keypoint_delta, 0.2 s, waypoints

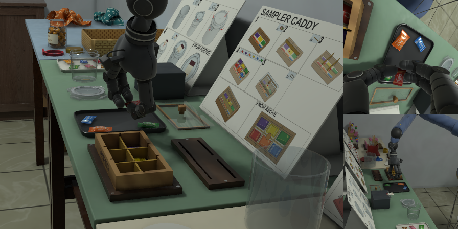R -79 334 1011, -15 92 37, -60 -38 70, 7, tips 0 -19 159, 15 5 158, -15 18 161. Camera 390, 2 32 95, 100 -6 0

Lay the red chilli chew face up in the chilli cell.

R505497453474481537499480531t500504498i500500500m500496498
